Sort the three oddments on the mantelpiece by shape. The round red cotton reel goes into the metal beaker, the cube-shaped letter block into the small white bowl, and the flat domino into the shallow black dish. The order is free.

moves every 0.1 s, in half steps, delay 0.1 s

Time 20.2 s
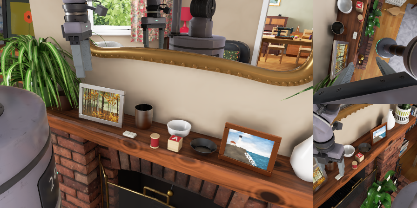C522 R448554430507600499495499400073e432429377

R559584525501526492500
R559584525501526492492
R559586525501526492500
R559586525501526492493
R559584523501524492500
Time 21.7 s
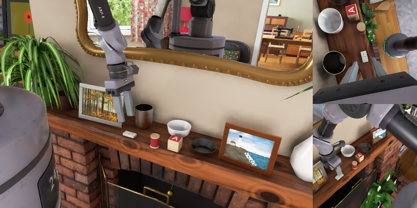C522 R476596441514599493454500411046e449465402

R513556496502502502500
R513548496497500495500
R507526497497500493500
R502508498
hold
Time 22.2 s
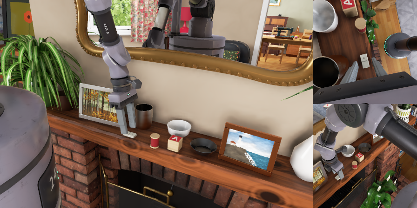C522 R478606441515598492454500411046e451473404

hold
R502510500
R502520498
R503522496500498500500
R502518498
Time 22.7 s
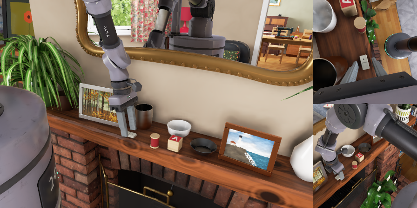C522 R479610440515598492454500411046e452476405

R502510500
R500504500
hold
R500500500500500500473
hold
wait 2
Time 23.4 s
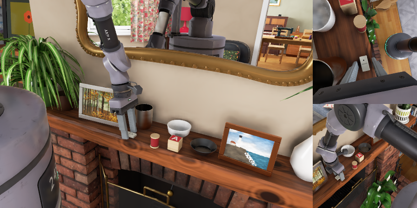C522 R479611440515598492454500411046e452477405

hold
hold
R500500500500500500493
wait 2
R508480499
R523458495
R548450487500494500500
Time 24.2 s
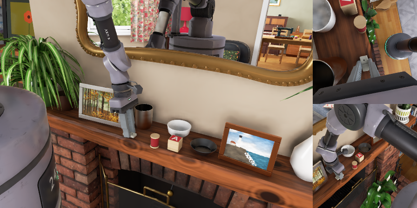C522 R480608440516598492454500411023e453473403

R572454478498486500500
R587462475498474498500
R591470471499462496500
R590478467499456496500
R590482467499456496500
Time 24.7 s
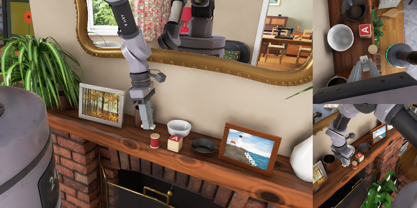C522 R501597434518598496476500403023e465466394

R592488467499458496500
R594492466500460498500
R594500466500466498500
R594506466501474496500
R590512467499484496500
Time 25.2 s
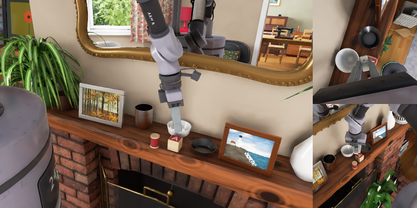C522 R526596424519598503513500401023e479468384

R584516468500490498500
R566516476
R547514483500498498500
R524508491
hold
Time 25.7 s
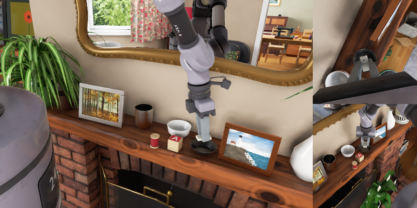C522 R544599417520598504519500402023e486476379

hold
hold
R495518505
R491534507
R493538505
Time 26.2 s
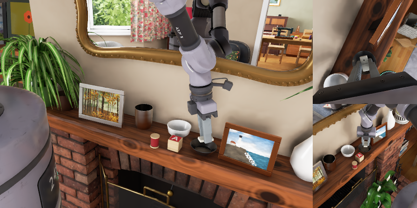C522 R544602418520598504519500402023e486479380

R499532504
R502528502
R502522500500500500510
R502512500500500500507
hold
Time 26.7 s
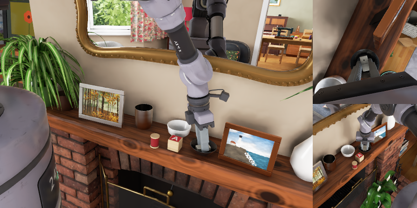C522 R543610419520598504519500402023e487485381

hold
hold
hold
hold
hold
R496478501500496500500
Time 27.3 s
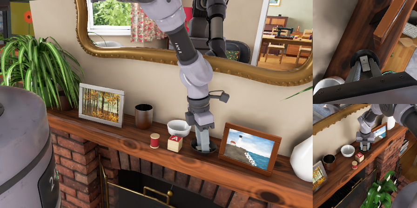C522 R544610419520598504519500402030e487485381

R490456502500490500506
R475452504500474502500
R465458507497458504511
R459468506497450504500
R455476505497448504517
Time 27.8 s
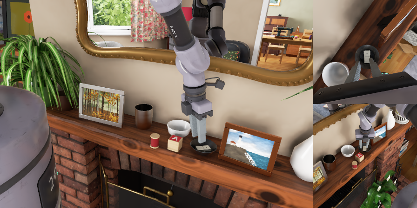C522 R536599420517598509546500411041e484472380

R451486503497446506500
R447494502497446506505
R445504500497448504500
R447508500497452504500
R458510498495464503500
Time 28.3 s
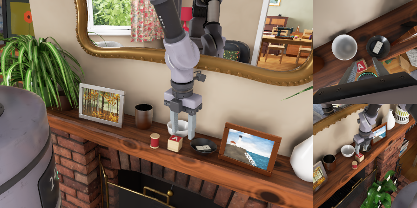C522 R522598420509599513583500444052e481466380

R472508498498474502500
R486504500500486502500
R494502499500496502503
hold
R500500500
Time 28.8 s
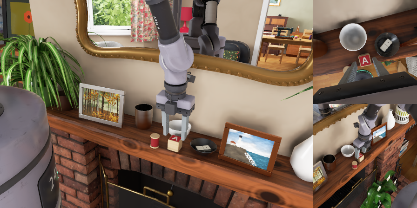C522 R518599420506599513589500454052e480466381

hold
R502500500500500500503
hold
R500500500
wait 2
R502516502500500500507
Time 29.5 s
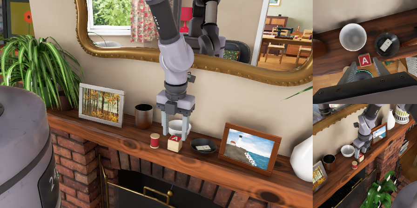C522 R519599420506599513589500454055e480466381

R501534504
R501536504
R502528502
R502514502
hold
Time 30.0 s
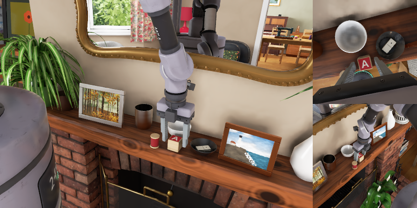C522 R519606421506599513589500454062e482472382

hold
R500500500500500500472
hold
hold
hold
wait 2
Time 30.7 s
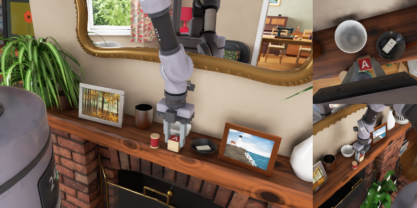C522 R519606421506599513589500454039e482472383

hold
hold
R500470500500498500492
R499440504500496498500
R502418514502490498500
R509414532504482499500
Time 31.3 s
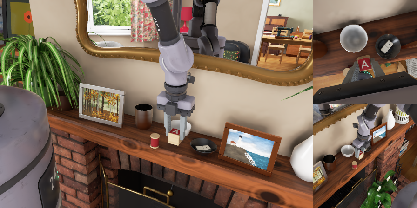C522 R519595422507599514591499458039e479464381

R519450564502482500500
R523494586502486500500
R520516582
R513516559
R506510529504498499500
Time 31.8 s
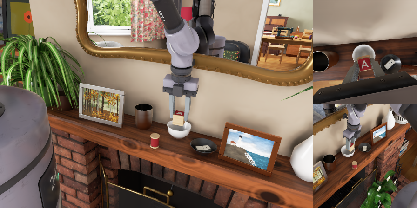C522 R524591440505599515594500467039e478471386

hold
hold
hold
R500518502
R502536502
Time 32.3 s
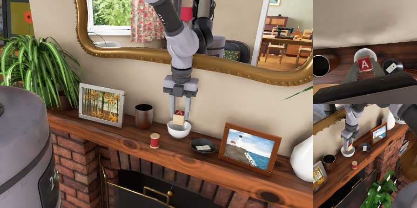C522 R524593441505598517595500468039e479473387

R501542504
R501538504
R500530502
R502520502500500500510
R500512500500500500508
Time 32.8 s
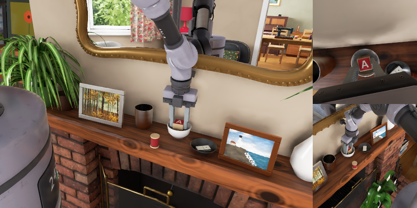C522 R524602442505598517595500468039e480481388

R500504500
hold
hold
hold
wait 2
R494478489496502501500
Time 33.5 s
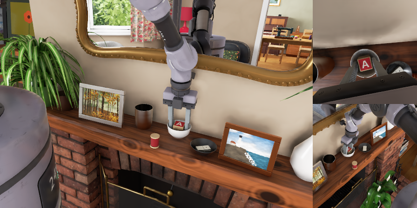C522 R524603442505598517595500468047e480481388

R484458473494504501503
R462456454498504500500
R441468438502502500505
R424492438500502502500
R419514447495502503500
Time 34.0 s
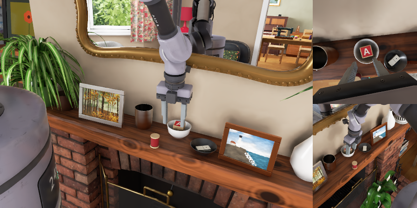C522 R515594431506599516594500465052e475464384

R433522462491502503500
R454518473489502504500
R474512484
R491504493498502502503
hold
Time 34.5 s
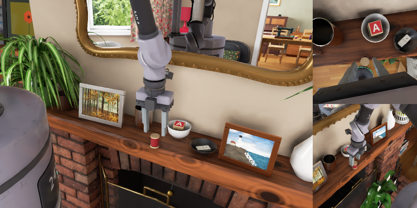C522 R502598424504599510593500464052e472461386

R500500500
hold
hold
R500512500
R500522502
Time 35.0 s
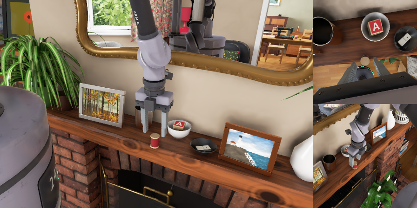C522 R501599423504599510593500463055e473462386

R501522504
R502518502
R500510500
hold
hold
